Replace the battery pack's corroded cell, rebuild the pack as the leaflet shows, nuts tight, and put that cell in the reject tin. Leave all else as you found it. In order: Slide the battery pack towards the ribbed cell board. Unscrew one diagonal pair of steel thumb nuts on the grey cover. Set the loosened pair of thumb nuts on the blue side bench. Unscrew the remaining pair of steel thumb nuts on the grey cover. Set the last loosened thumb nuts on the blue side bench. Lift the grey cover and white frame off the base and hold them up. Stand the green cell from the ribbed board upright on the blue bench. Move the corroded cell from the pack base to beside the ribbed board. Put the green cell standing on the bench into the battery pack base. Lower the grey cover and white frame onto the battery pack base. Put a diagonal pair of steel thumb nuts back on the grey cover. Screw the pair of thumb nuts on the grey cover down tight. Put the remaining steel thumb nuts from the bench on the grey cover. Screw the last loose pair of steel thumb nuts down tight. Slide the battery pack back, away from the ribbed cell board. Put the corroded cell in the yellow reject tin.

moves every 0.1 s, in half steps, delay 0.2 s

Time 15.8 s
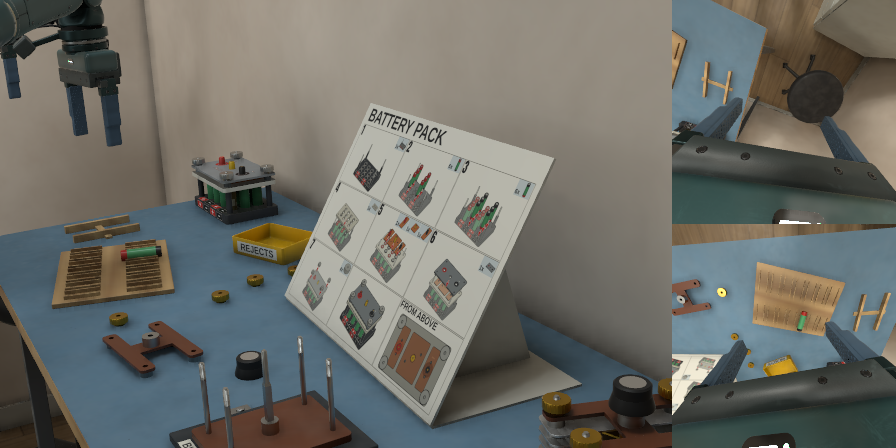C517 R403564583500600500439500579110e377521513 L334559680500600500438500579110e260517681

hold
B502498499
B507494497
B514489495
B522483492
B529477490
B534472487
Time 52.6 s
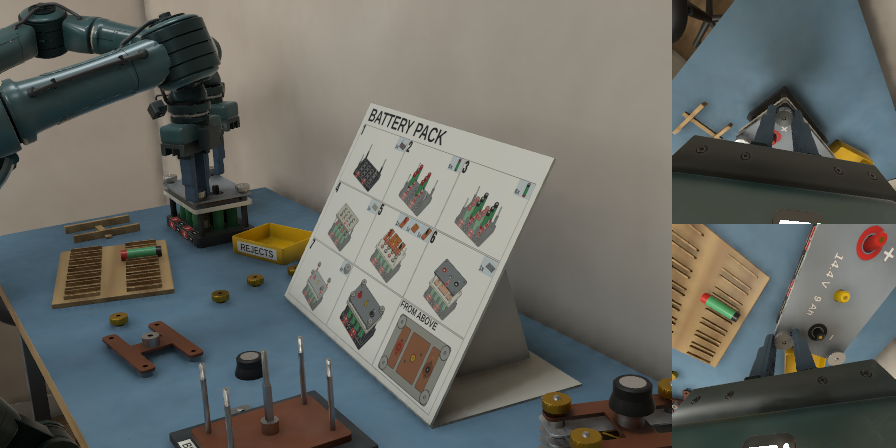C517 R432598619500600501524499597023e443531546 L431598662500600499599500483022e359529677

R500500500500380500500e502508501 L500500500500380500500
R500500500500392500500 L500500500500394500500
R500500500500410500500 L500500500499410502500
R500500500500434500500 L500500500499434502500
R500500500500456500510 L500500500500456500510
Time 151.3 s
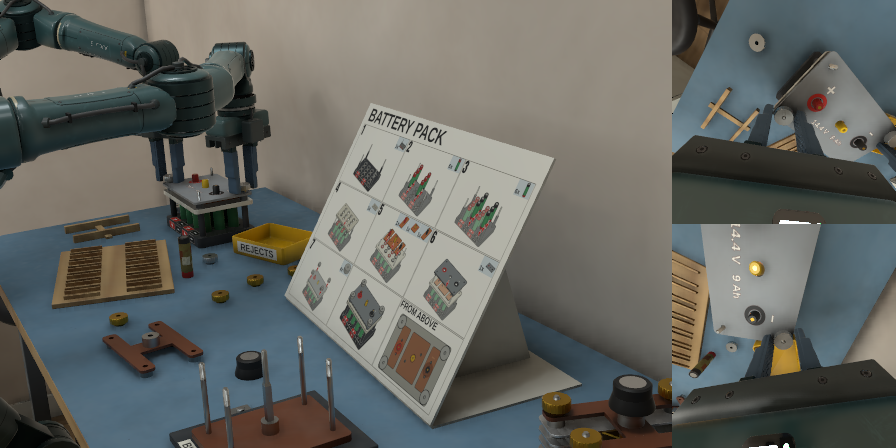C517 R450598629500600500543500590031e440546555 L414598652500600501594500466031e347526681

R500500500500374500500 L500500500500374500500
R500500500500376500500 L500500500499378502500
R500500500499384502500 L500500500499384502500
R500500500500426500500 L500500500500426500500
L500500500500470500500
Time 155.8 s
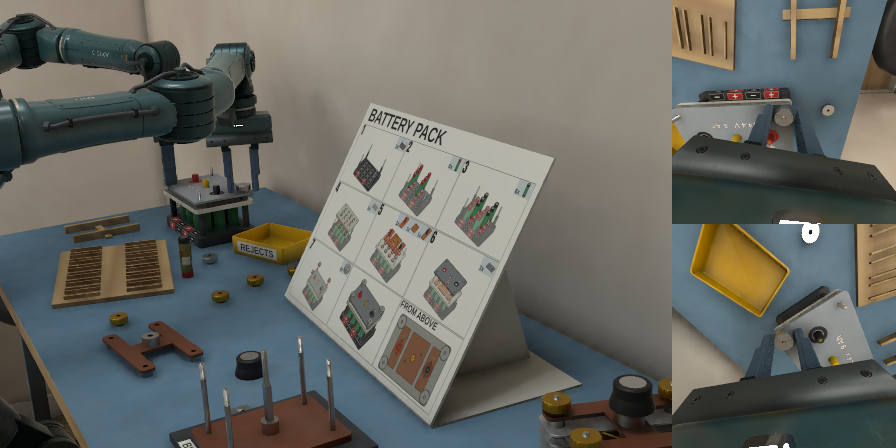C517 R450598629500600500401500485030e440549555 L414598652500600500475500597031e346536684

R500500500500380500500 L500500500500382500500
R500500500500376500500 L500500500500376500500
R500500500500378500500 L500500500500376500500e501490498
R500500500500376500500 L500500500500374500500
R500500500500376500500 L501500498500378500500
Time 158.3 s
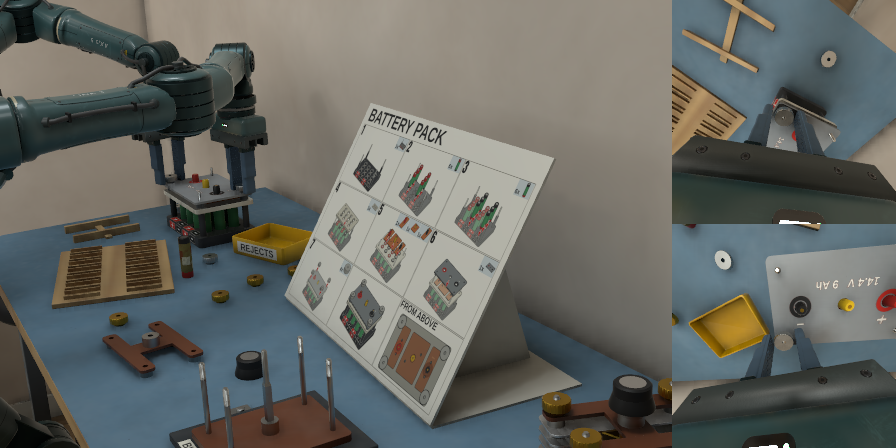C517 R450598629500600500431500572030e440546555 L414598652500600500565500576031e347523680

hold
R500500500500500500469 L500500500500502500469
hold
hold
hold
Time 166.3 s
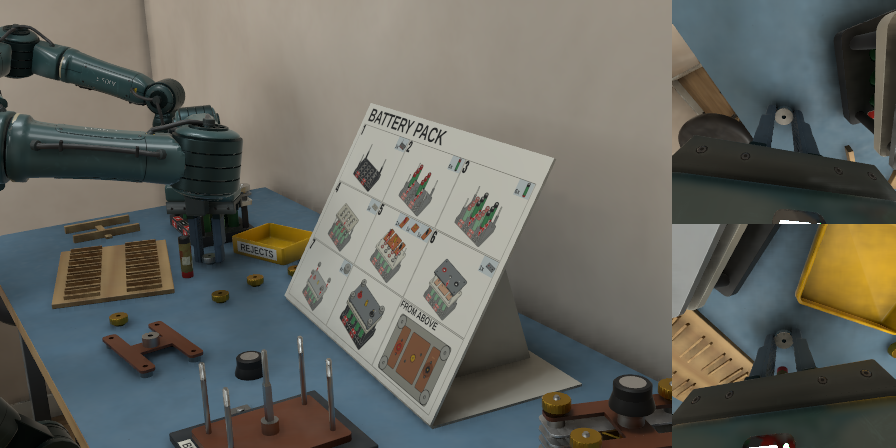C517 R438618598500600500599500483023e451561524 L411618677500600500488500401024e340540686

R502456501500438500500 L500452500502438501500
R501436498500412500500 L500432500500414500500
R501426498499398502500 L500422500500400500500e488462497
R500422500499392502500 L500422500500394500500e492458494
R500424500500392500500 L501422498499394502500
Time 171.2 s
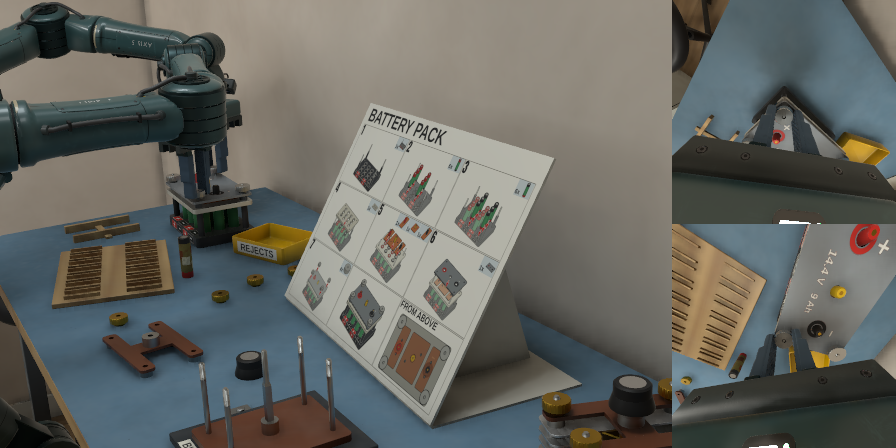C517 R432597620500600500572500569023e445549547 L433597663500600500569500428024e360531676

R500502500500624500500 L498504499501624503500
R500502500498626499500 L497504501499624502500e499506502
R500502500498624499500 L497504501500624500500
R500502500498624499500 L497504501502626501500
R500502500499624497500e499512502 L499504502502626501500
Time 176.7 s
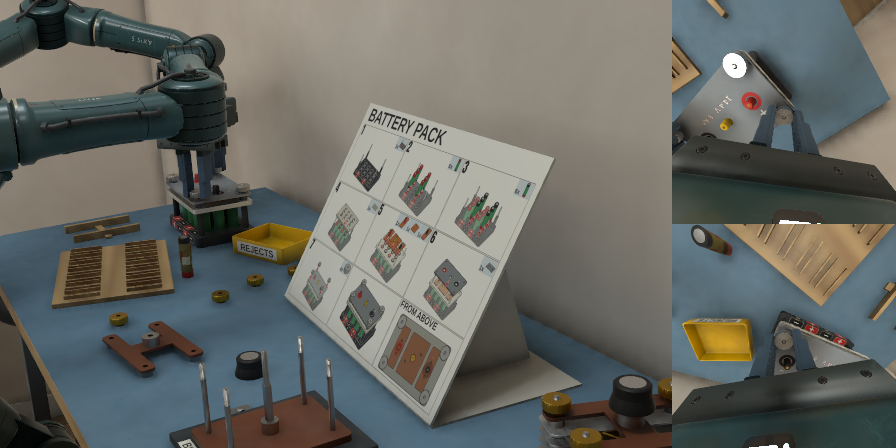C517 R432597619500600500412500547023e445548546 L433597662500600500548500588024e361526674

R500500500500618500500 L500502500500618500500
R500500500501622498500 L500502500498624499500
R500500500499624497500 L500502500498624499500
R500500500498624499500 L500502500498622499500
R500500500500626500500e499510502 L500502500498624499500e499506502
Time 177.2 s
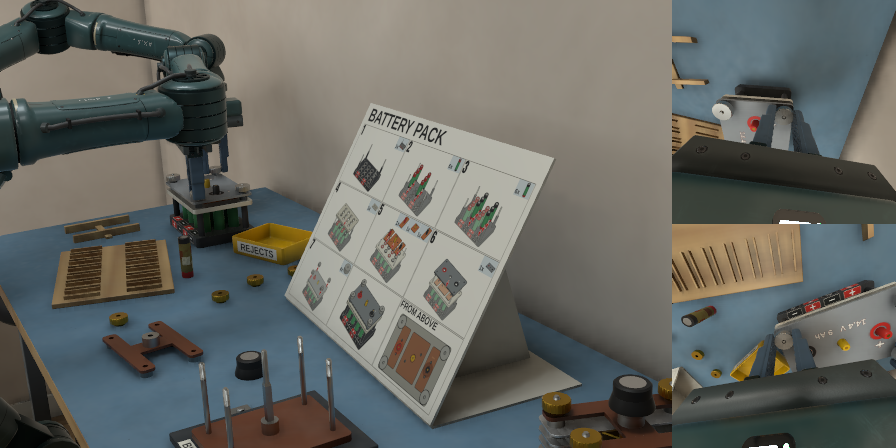C517 R432597620500600500491500600024e445548546 L433597662500600500600500508024e361529676

R500500500498622499500 L500502500498624499500
R500500500498624499500 L500502500501626498500
R500500500499624497500 L500502500499624497500
R500500500501624498500 L500502500498624499500
R500500500500624500500 L500502500498624499500
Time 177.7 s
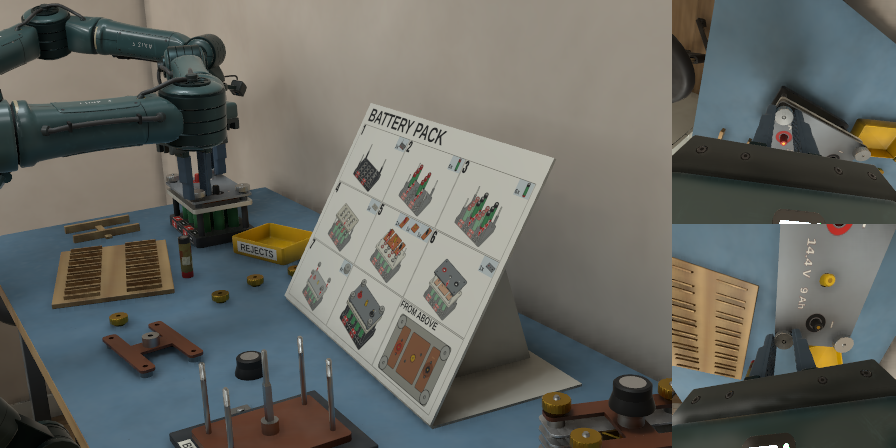C517 R432597620500600500586500551024e445550547 L433597662500600500551500414023e360532676

R500500500500624500500 L500502500498624499500
R500500500499626497500 L500502500498624499500e496506503
R500500500499626497500 L500502500498626499500
R500500500499624497500 L500502500498626499500
R500500500499624497500 L500502500498624499500
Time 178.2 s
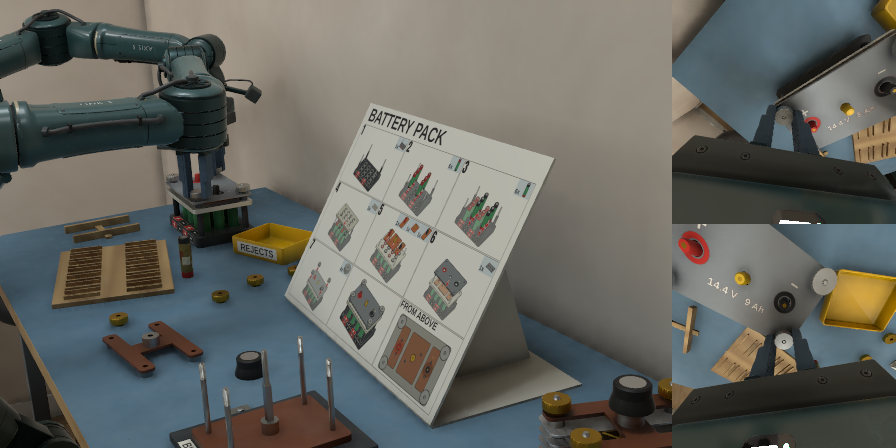C517 R432597620500600500583500444023e445550547 L433597662499600501444500417023e360534677

R500500500498624499500 L500502500498624499500
R500500500498626499500 L500502500498624499500e499506502
R500500500498622499500 L500502500500622500500
R500500500498622499500e497510505 L500502500500624500500
R500500500498622499500 L500502500500624500500
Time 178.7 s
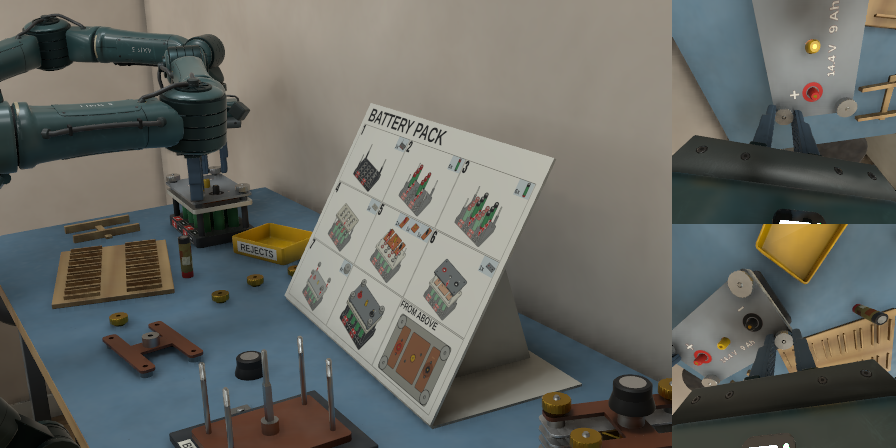C517 R432597620500600500487500401023e445551546 L433597662500600500401500513023e360536678

R500500500498608499500 L500502500500608500500
R500500500498590499500 L500502500500590500500e500498500
R500500500498568499500 L500502500500568500500
R500500500500546500510 L500502500500546500510
R500500500500524500507 L500502500500524500508
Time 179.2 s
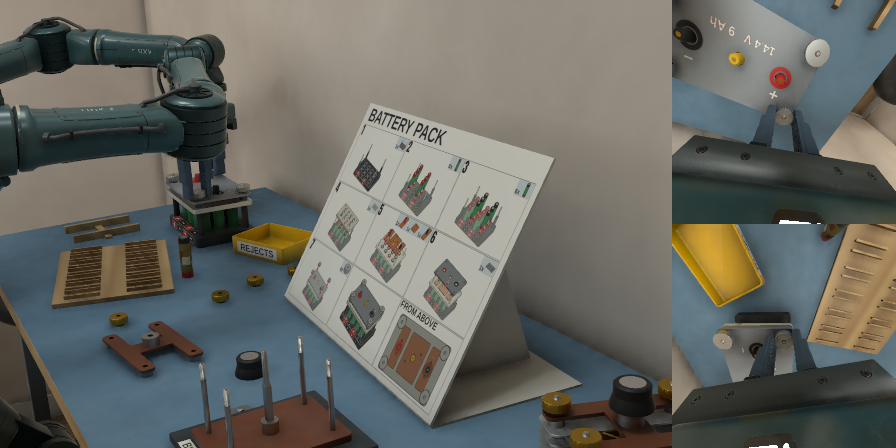C517 R432597619500600500418500443023e445553547 L433597662500600500444500583023e360538678

hold
hold
R500500500498492499500 L500498500500490500500
R500500500500450500500 L500498500500450500500
R500500500500406500500 L500500500500406500500
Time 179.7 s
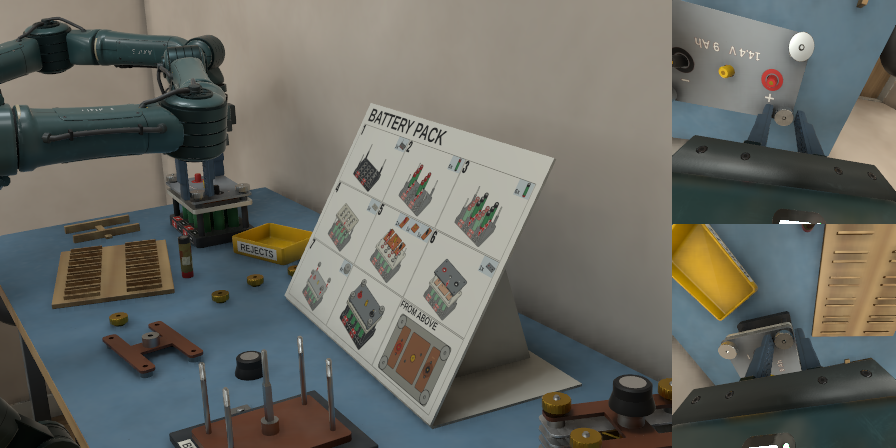C517 R432597619500600500411500455030e445553547 L433598662500600500455500589031e360538678

R500500500499382502500 L500500500500382500500
R500500500499376502500 L500500500500376500500
R500502500500376500500 L500500500500376500500e501490498
R500502500502376501500 L500500500500374500500
R500500500500376500500 L500498500500376500500
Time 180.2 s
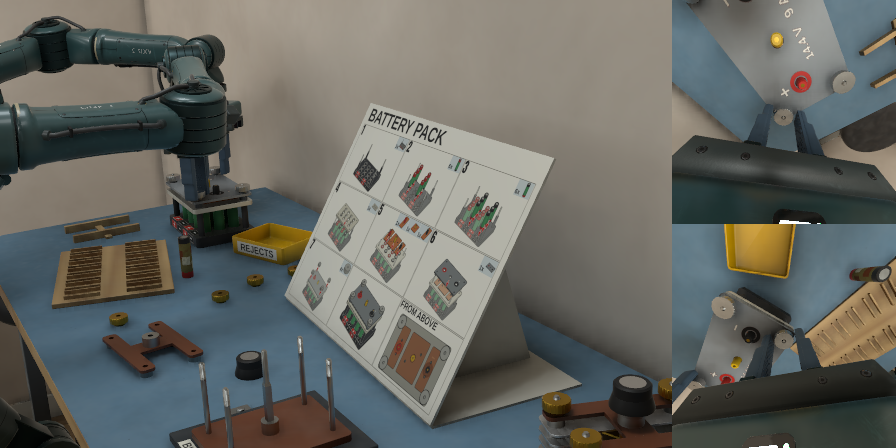C517 R432597619500600500488500401030e445551547 L433598662500600500401500512031e360537678

R500500500500374500500 L500500500500376500500
R500500500499374502500 L500500500500374500500e504490497
R500500500499376502500 L500500500499374502500
R500500500500378500500 L500500500500378500500
R500500500502378501500 L500500500500378500500
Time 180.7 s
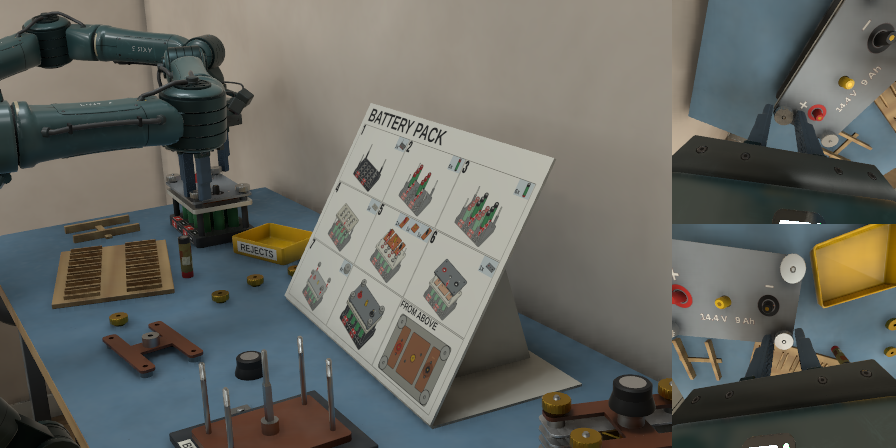C517 R432597620500600499584500447030e445550547 L433597662500600500447499415031e360535677

R500498500501376503500 L500500500500376500500e502486496
R500500500499378502500 L500500500499378502500
R500500500500374500500 L500500500502376501500
R500500500500376500500 L500500500502376501500
R500500500500376500500 L500500500500374500500
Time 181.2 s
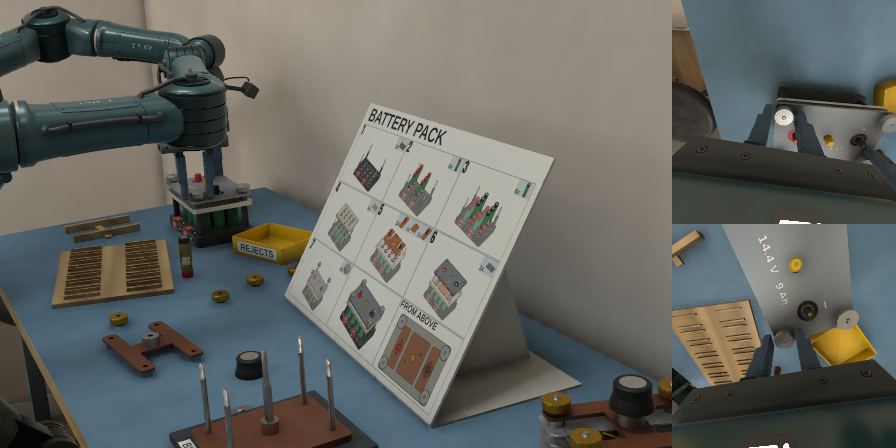C517 R432597620500600500586500552030e445549547 L433597662500600500551500414031e360532677

R500500500499376502500 L500500500500374500500
R500500500499376502500 L500500500499376502500e503484495
R500500500499376502500 L500500500499378502500
R500500500500376500500 L500500500500378500500
R500500500500376500500 L500500500502378501500
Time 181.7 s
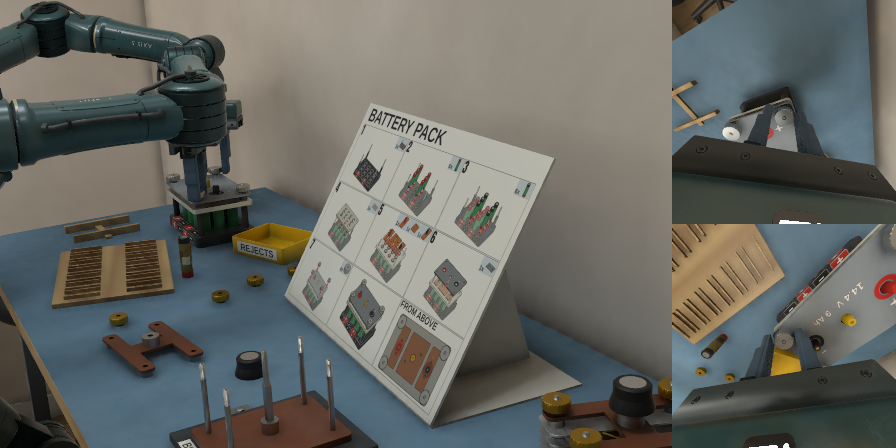C517 R432597620500600499490501600030e445548547 L433597663500600499600500509031e360529676

R500500500499376502500 L500500500501376503500
R500500500499386502500 L500500500500384500500
R500500500500426500500 L500500500500426500500
L500498500500470500500
L500500500
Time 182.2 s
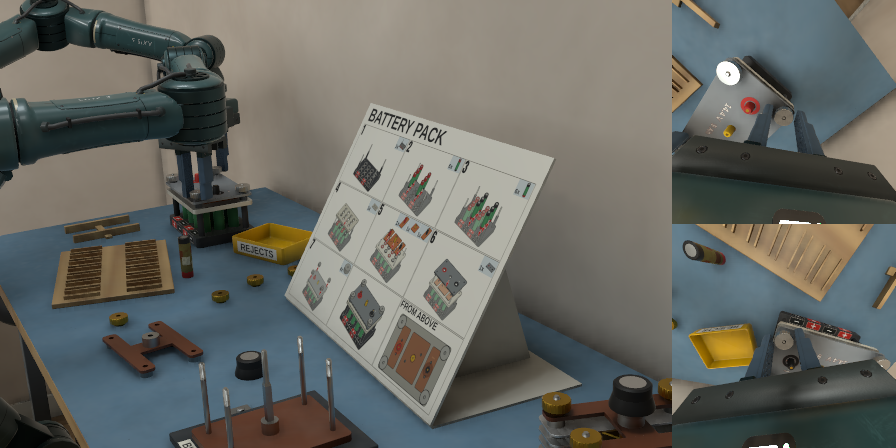C517 R432597620501600500412501548030e445548546 L433598662500600500548500588031e361526675

hold
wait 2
R500500500500500500469 L500500500500502500469
hold
L500500500500500500500
hold
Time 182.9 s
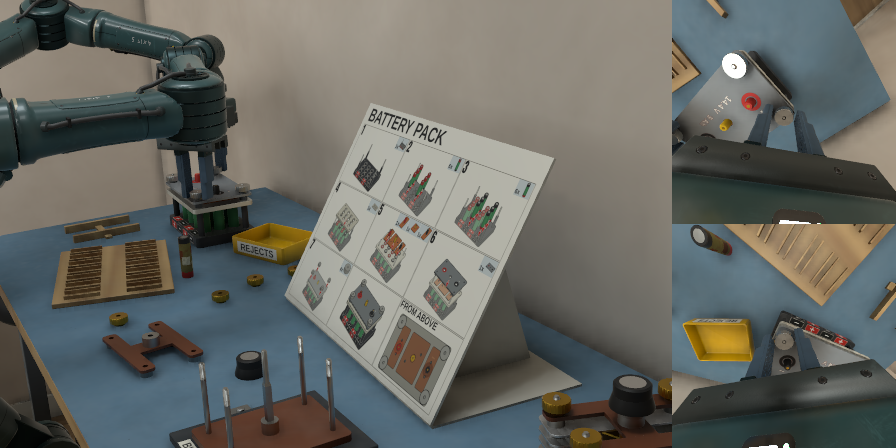C517 R432597619501600500411501546024e445548546 L433597662500600500546500589031e361526675

hold
hold
hold
hold
R500500500500526500500 L500500500500526500500e501498498
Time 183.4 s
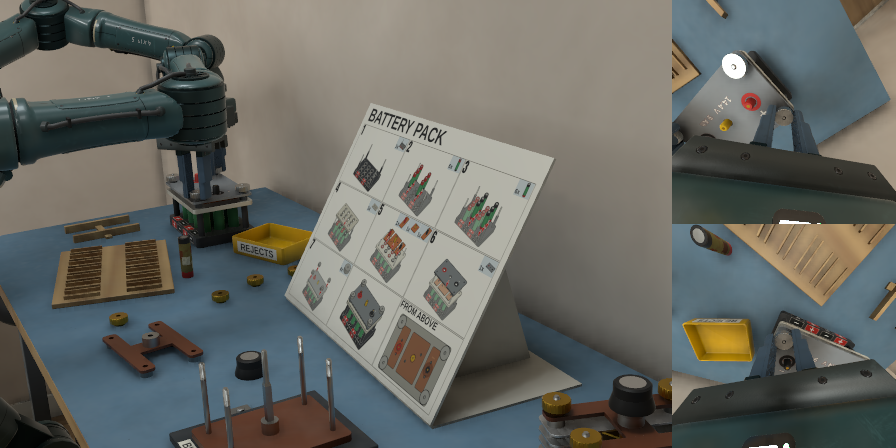C517 R432597619501600500411501546023e445548546 L433598662500600500546500589022e361526675

R500500500500574500500 L500500500500574500500
R500500500502610501500 L500500500500610500500
R500500500503622499500 L500500500500622500500
R500500500501622498500 L500500500500624500500
R500500500500624500500 L500500500498626499500e498508504
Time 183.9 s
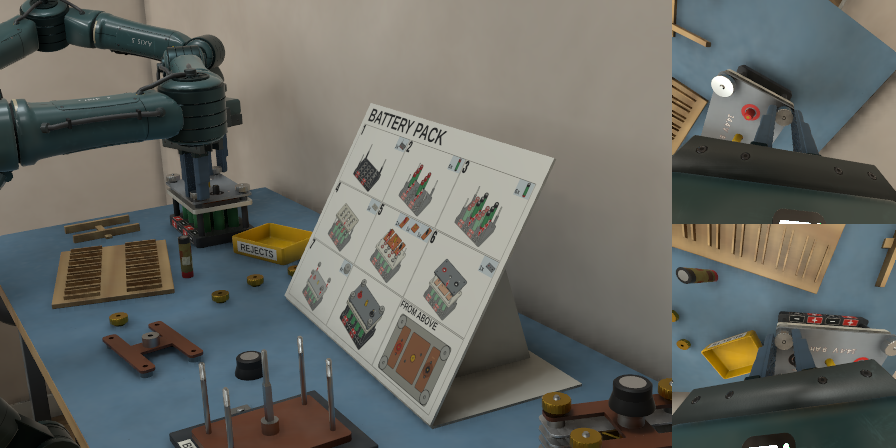C517 R432597620500600500449500586023e445548546 L433598663500600500586500551022e361528675

R500500500500624500500e498512504 L500500500498622499500
R500500500501626498500 L500500500500624500500
R500500500501624498500 L500500500500624500500
R500500500501626498500 L500500500500626500500
R500500500501624498500 L500500500500624500500
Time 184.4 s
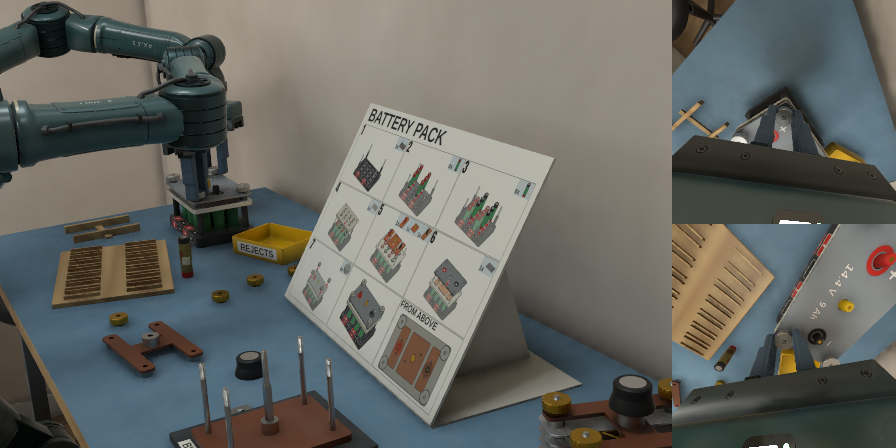C517 R432598620501600500555499583023e445550547 L433598663500600500583500445022e360531676

R500500500501624498500 L500500500498624499500
R500500500501624498500 L500500500498624499500
R501500498501626498500 L500500500498626499500e496506503
R501500498501624498500 L500500500498624499500
R500500500501624498500 L500500500498626499500
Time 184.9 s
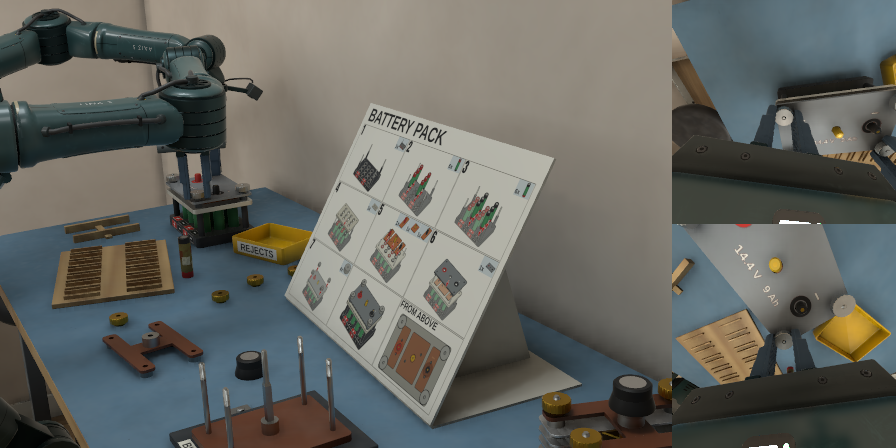C517 R432598620501600499599499487022e445551547 L433598662500600501487501401022e360534677

R500500500499624497500 L499500502498624499500
R500500500499626497500 L499500502498626499500e499504502
R500500500499626497500 L500500500500624500500
R500500500499624497500 L500500500500624500500
R500500500499624497500 L500500500500624500500
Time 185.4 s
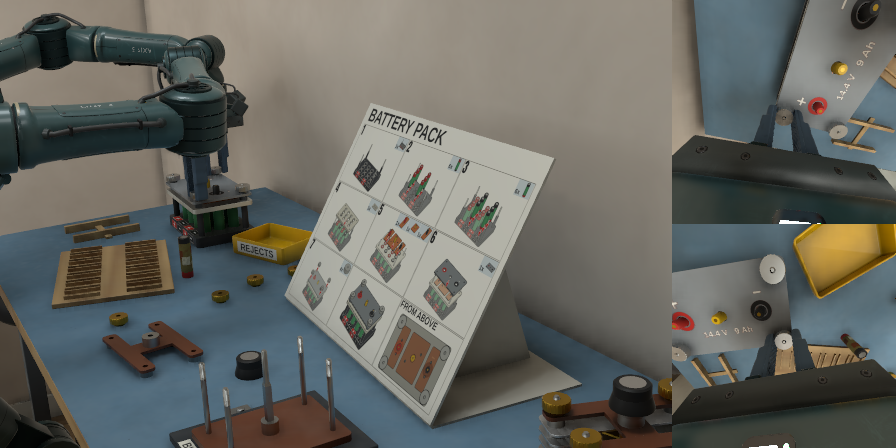C517 R432598620500600499531499405022e445552547 L433598662500600500405500470022e360536678

R500500500499626497500 L500500500500626500500
R500500500499614497500 L500500500500614500500
R500500500501600498500 L500500500500600500500
R500500500500578500500 L500500500500578500500e500500500
R500500500500556500500 L500500500500556500500
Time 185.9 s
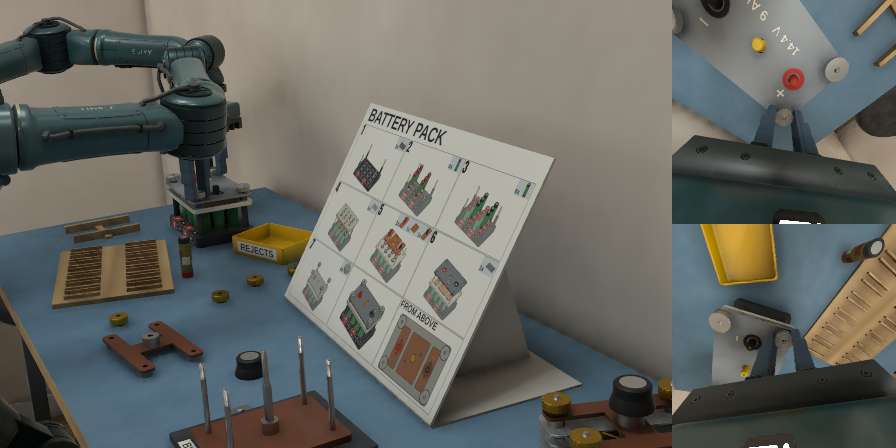C517 R432598619500600499431500427022e444553547 L433598662500600500428500569022e360538678

R500500500500534500510 L500500500500534500510
R500500500500516500509 L500500500498516499509
hold
L500500500500500500500
R500500500500472500500 L500500500500472500500
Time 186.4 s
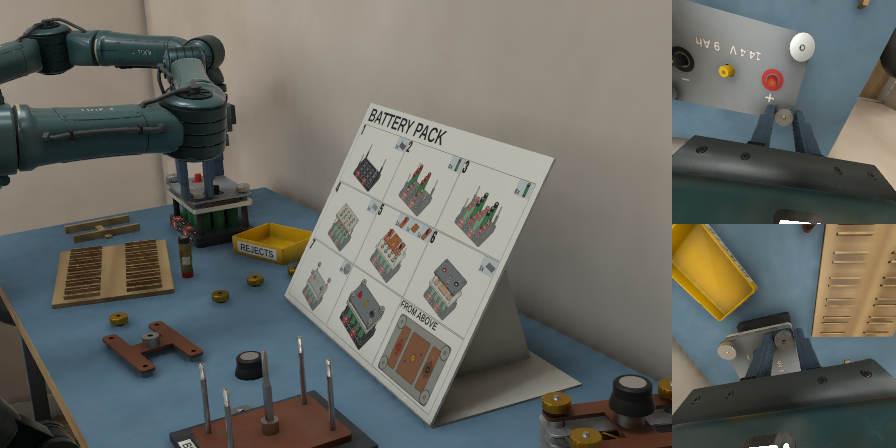C517 R432598619500600499410500457031e444553547 L433598662500600500457501590031e359538678

R500500500500426500500 L500500500500426500500
R500500500500390500500 L500500500500390500500
R500500500500380500500 L500500500502378501500e502486496
R500500500499376502500 L500500500500376500500
R500500500499374502500 L500500500500376500500
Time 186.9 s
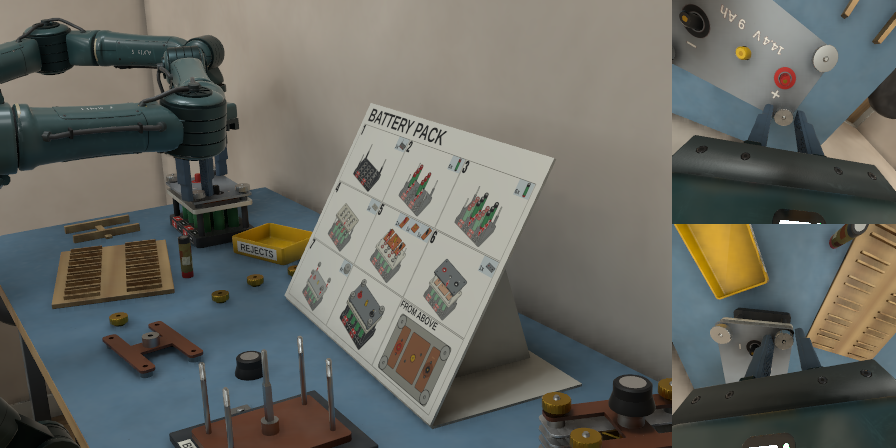C517 R432598620501600499446500416031e444552547 L433598662501600500416500554031e360537678

R500500500500376500500 L500500500499376502500
R500500500500376500500 L500500500499374502500
R500500500499376502500 L500500500500376500500
R500500500499374502500 L500500500500376500500e499484497
R500500500500376500500 L500500500500376500500
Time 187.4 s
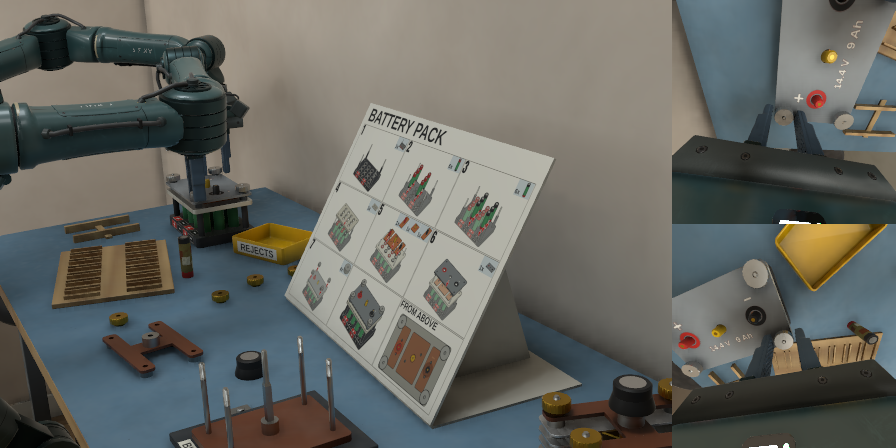C517 R432598619501600499552499415031e445551547 L433598662500600500415500448031e360536678

R501500498500376500500 L500500500500376500500
R500500500499378502500 L500502500500378500500
R499500502499376502500 L500500500500376500500
R499500502500376500500 L500498500502376501500
R500500500500376500500 L500500500501376503500
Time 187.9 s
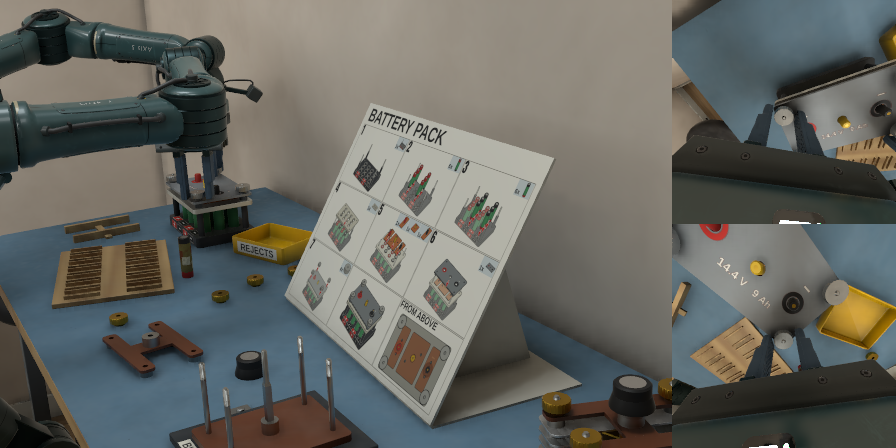C517 R432598619501600500600499510031e445550547 L433598662500600500509500400031e360533677

R501500498499376502500 L500500500500376500500e504486495
R500500500499376502500 L500500500500376500500
R500500500499378502500 L500500500500378500500
R500500500500376500500 L500500500500376500500
R500500500500374500500 L500500500500374500500
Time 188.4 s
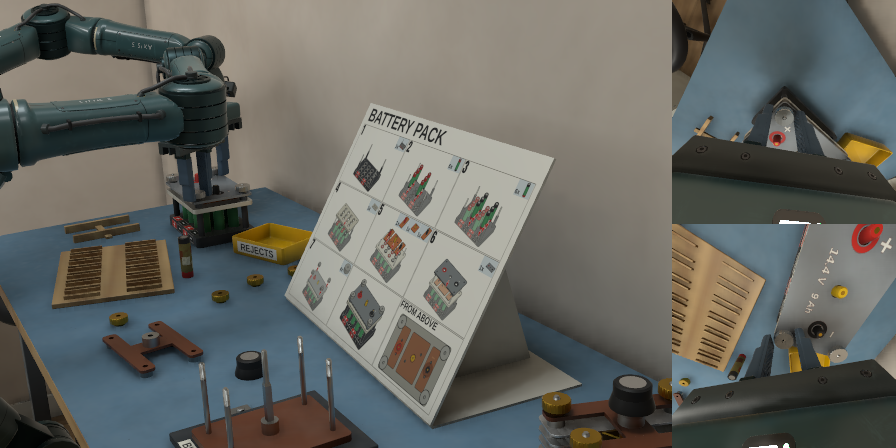C517 R432598620501600500535499594031e445549546 L433598662500600500594500465031e360530676

R500500500499376502500 L500500500500376500500e503482493
R500500500499376502500 L500500500500376500500
R500500500499376502500 L500498500499376502500
R500500500500404500500 L500500500499404502500
R500500500500450500500 L500500500500450500500
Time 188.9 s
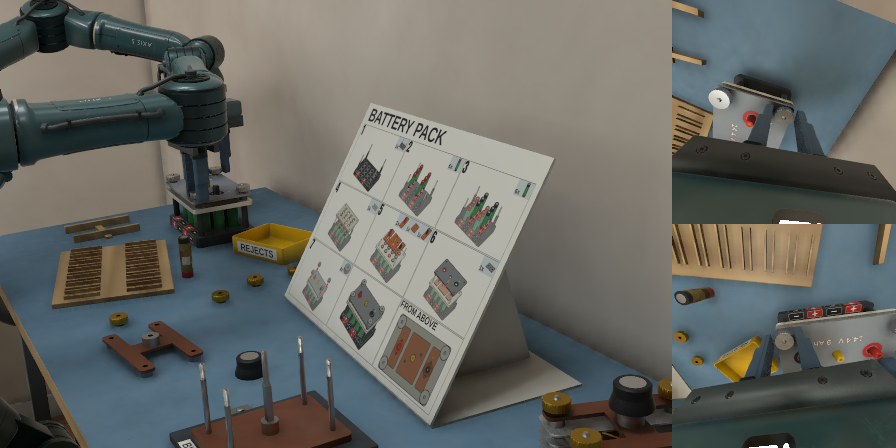C517 R432598619500600500431500573031e445548546 L433598662500600500573500569031e361527675

L500502500500486500500
R500500500500498500500
L500500500
hold
hold
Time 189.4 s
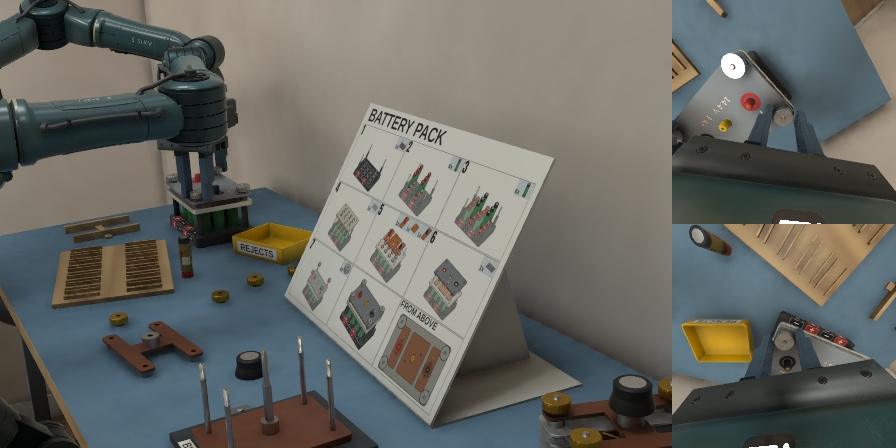C517 R432598619500600500411500546031e445548546 L433598663500600500546500589031e361526674

R499500502500500500469 L500500500500500500469
hold
R500500500
hold
R500500500500508500500 L500500500500508500500
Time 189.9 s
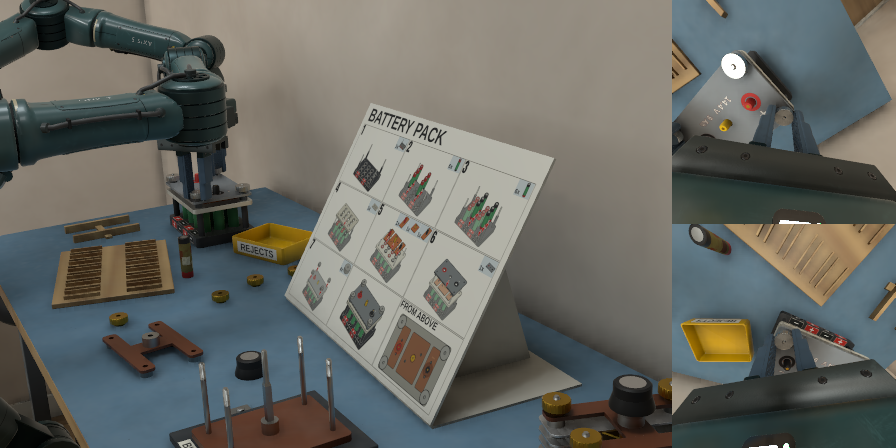C517 R432598620500600500411500546023e445548546 L433598662500600499546500589023e361526674

R500500500500550500500 L500500500500550500500
R500500500498596499500 L500500500500596500500
R500500500498620499500 L500500500501618498500
R500500500498624499500 L500500500499624497500
R500500500499624497500 L500500500499624497500e500510504
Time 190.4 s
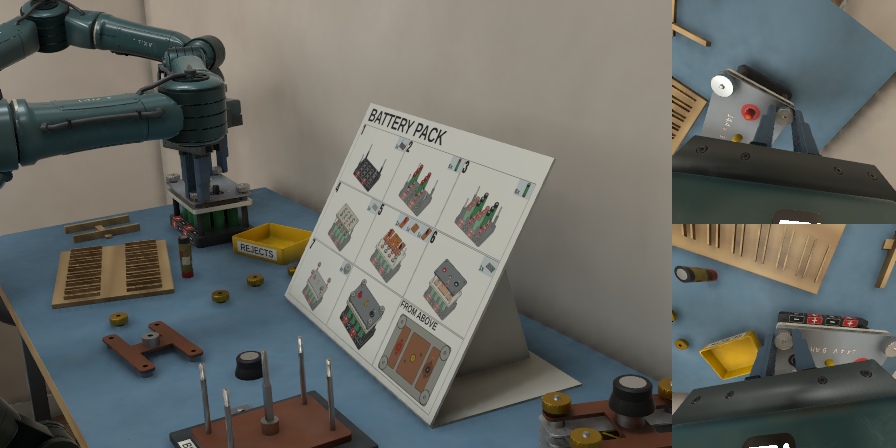C517 R432598620500600500449500586023e445548546 L433598662500600500586500551023e361528675

R500500500498624499500e499506502 L500500500501624498500
R500500500500624500500 L500500500501624498500
R500500500500626500500 L500500500498626499500
R500500500498624499500 L500500500498624499500
R500500500498626499500 L500500500499626497500
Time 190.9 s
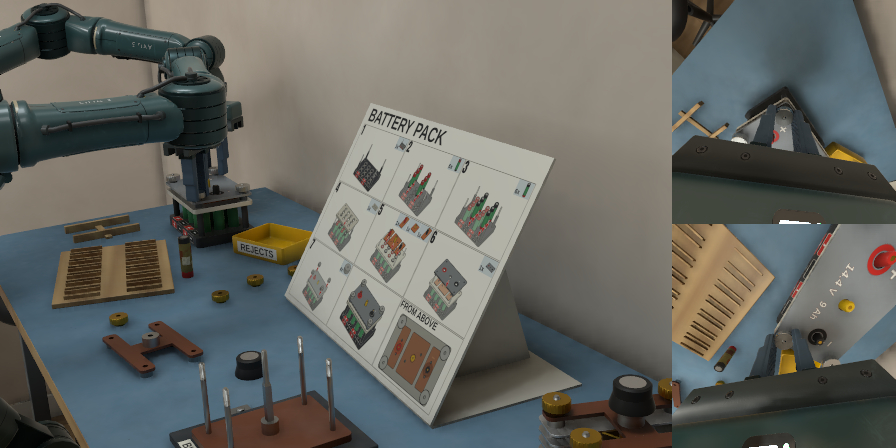C517 R432598620500600500555500584023e445549546 L433598662500600500583500445023e360532676

R500500500500624500500 L500500500499624497500e498508504
R500500500500624500500 L500500500498624499500
R500500500500626500500e500510500 L500500500498624499500
R500500500498626499500 L500500500498624499500
R500500500498624499500 L500500500500626500500e497502501
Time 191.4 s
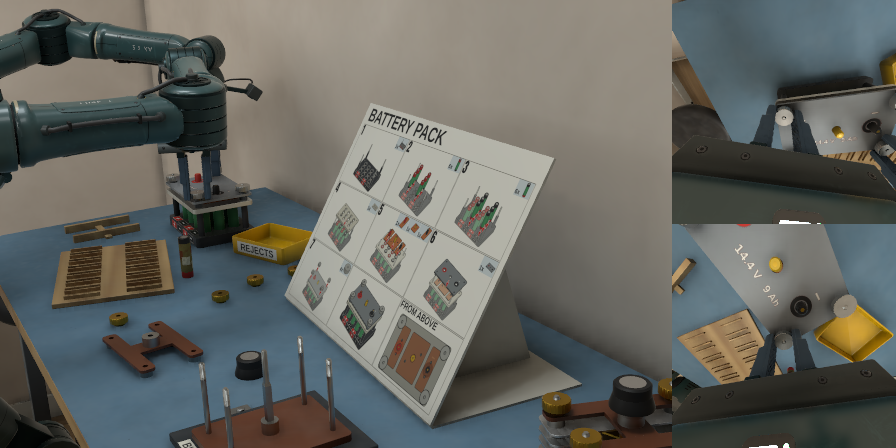C517 R432598620499600500599501486023e445550546 L433598662500600500486500401023e360534677

R500500500498624499500 L500500500500626500500
R500500500499624497500 L500500500500624500500
R500500500499626497500 L500500500498624499500
R500500500500624500500 L500500500498624499500
R500500500500624500500 L500500500499624497500
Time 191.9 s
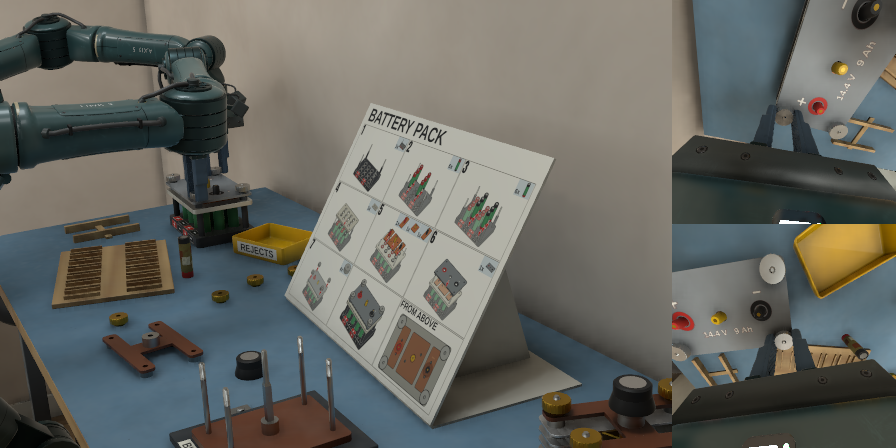C517 R432598620500600500530500405022e445551546 L433598662500600500405500470023e360536678

R500500500500626500500 L500502500501626498500e497500501
R500500500498620499500 L500502500500620500500
R500500500498606499500 L500502500500608500500
R500500500500588500500 L500502500500590500500
R500500500500568500500 L500500500500568500500
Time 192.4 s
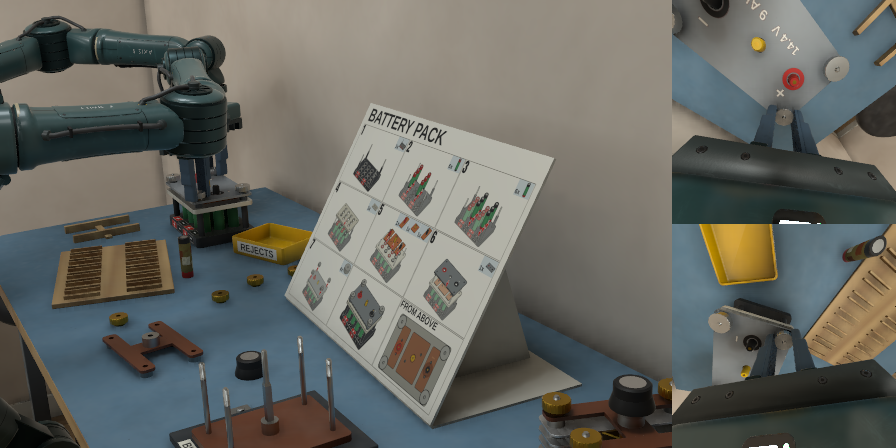C517 R432598620500600500431500427022e445552547 L433598663500600500428500569022e360538678

R500500500500548500510 L500500500500546500510
R500500500500524500509e498506504 L500500500500522500509
L500500500500508500500
hold
R500500500500492500500 L500500500500492500500
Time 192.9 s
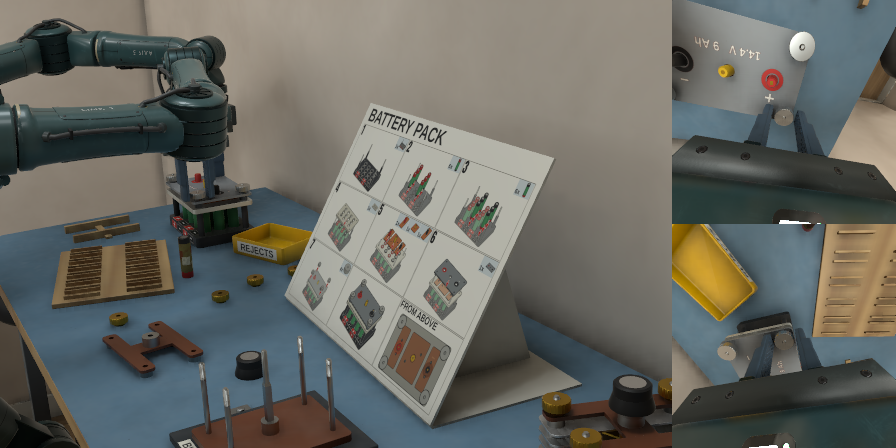C517 R432598620500600500410500457031e445553547 L433598663500600500457500591031e360538678

R500500500500450500500 L500500500500450500500
R500500500500404500500 L500500500500404500500
R500500500500380500500 L500500500500380500500
R500500500500376500500 L500500500500376500500e498490499
R500500500500378500500 L500500500500376500500
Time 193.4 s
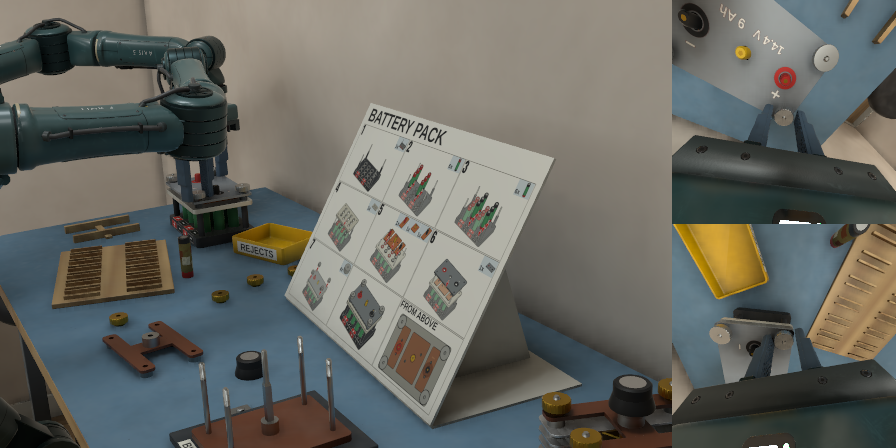C517 R432598620500600500447500415031e445552547 L433598662500600500416500554031e360538678

R500500500502376501500 L500500500500376500500
R500500500501376503500 L500500500499378502500
R500500500500376500500 L500500500499376502500
R500500500500378500500 L500500500500376500500e504488497
R500500500500376500500 L500500500502376501500
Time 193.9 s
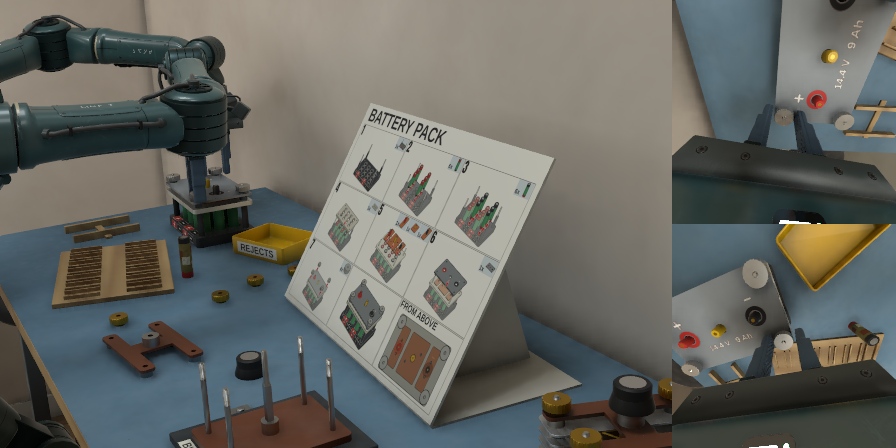C517 R432598619499600500543500410031e445551546 L433598663500600499409499458031e360537678

R500500500500376500500 L501500498500378500500
R500500500502374501500 L500500500499376502500
R500500500501376503500 L499500502499376502500
R500500500500378500500 L500500500502376501500e500482496
R500500500500376500500 L500500500502376501500
